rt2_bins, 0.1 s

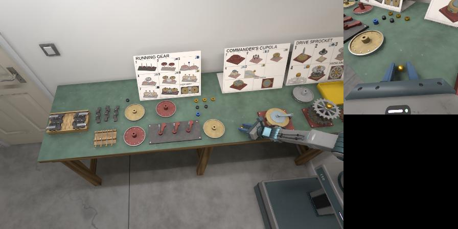R 531 -398 19, 49 -60 -63, -77 -64 1, 32. Base. Camera 988 168 1127, -2 -53 -84, -100 9 -3

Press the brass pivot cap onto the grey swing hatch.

0 128 128 128 128 128 128 181 128 128 128
